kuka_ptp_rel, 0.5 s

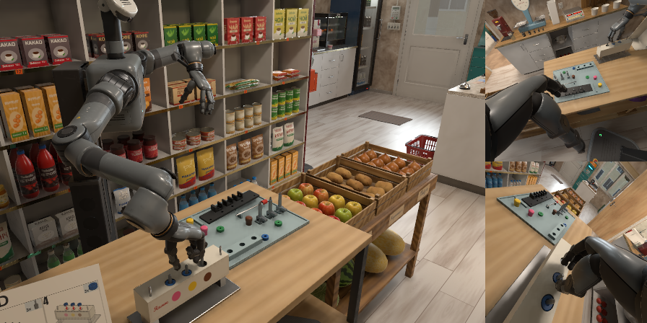R joints -34 68 39 69 109 -83 -81, 253 -711 1007, 0 0 -100, 82 57 0, 32, tips 17 22 124, 26 71 124, 6 71 125, -13 40 66. L joints 78 64 -58 127 -82 65 -136, 320 -35 1220, -37 -11 -92, -69 69 19, 96, tips 17 13 122, 29 -106 123, 6 -107 125, -18 -107 121. Torso joints 783. Base. Camera 259 -1512 1616, 16 90 -40, 99 -17 0

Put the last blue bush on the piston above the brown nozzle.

R: PTP_REL {A1 3.26, A2 4.14, A3 -4.80, A4 11.62, A5 2.42, A6 -0.54, A7 3.81}
R: GRIP(35.5)
R: SET_thumb({thumb_x -0.1, thumb_y -1.4, thumb_z 0.0})
R: SET_index({index_x 0.5, index_y 1.0, index_z 0.0})
R: SET_middle({middle_x 0.0, middle_y 1.5, middle_z 0.0})
L: PTP_REL {A1 0.15, A2 -0.17, A3 -0.04, A4 -0.08, A5 -0.03, A6 0.08, A7 0.15}
